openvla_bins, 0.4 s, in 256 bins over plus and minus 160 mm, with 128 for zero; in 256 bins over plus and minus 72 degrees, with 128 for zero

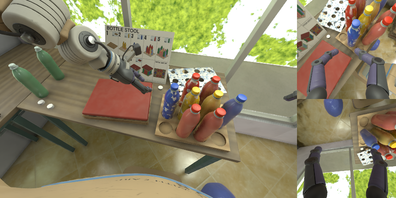R 448 21 311, 7 49 87, -90 -35 27, 126, tips 0 -74 146, 0 74 147. L -13 -55 451, 57 24 79, 46 70 -55, 41, tips 0 29 146, 0 -29 146. Base. Head 9 53. Camera 1388, 0 -60 -80

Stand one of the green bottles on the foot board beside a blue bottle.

128 128 128 128 128 128 255 128 128 128 128 128 128 60 101 149 128 112 114 84 128 128 128 128 128 128 128 128 128 128 128
